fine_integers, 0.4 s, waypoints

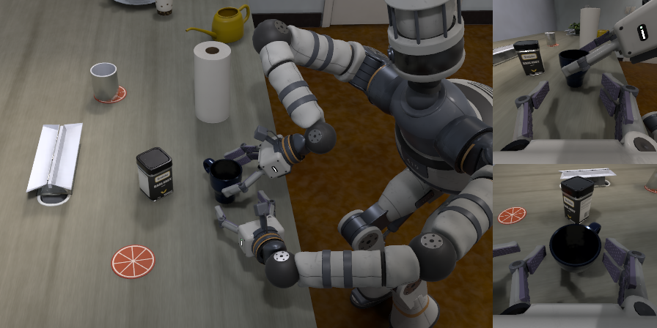R 521 -143 70, 68 -48 -56, -58 -81 0, 97. L 546 -51 63, -17 -96 -21, -98 18 0, 88. Camera 1046 752 1010, -40 -64 -66, -86 51 3
52110,-14336,7049,24247,-7739,12914,9680,54622,-5143,6316,12147,-14547,9861,8773

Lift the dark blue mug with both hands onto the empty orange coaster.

52088,-14312,7088,24258,-7747,12929,5676,54618,-5149,6311,12142,-14547,9857,8771
